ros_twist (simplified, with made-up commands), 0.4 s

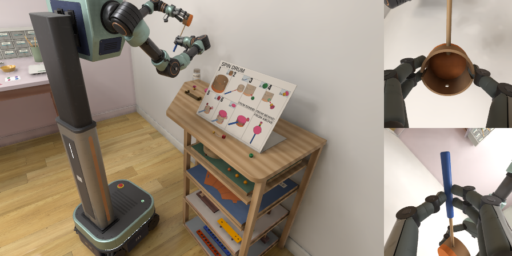R 648 -32 1231, 19 97 -16, -74 25 62, 6, tips 0 -10 145, 12 12 146, -12 13 146. L 750 -17 1363, 32 -88 -36, 71 47 -52, 64, tips 0 41 145, 12 -40 147, -12 -41 146. Base. Camera -586 -1039 1544, 70 50 -52, 59 -81 3

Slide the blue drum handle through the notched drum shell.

right_twist: {linear: {x: 0.000, y: 0.000, z: 0.000}, angular: {x: 0.00, y: 0.00, z: 0.00}}
right_gripper: {position: 0.000}
right_thumb: {thumb_x: 0.000, thumb_y: 0.000, thumb_z: 0.000}
right_index: {index_x: 0.000, index_y: 0.000, index_z: 0.000}
right_middle: {middle_x: 0.000, middle_y: 0.000, middle_z: 0.000}
left_twist: {linear: {x: -0.025, y: 0.001, z: -0.028}, angular: {x: -0.05, y: -0.01, z: 0.03}}
left_gripper: {position: 0.049}
left_thumb: {thumb_x: 0.000, thumb_y: 0.000, thumb_z: 0.000}
left_index: {index_x: 0.000, index_y: 0.000, index_z: 0.000}
left_middle: {middle_x: 0.000, middle_y: 0.000, middle_z: 0.000}
cmd_vel: {linear: {x: 0.000, y: 0.000}, angular: {z: 0.000}}
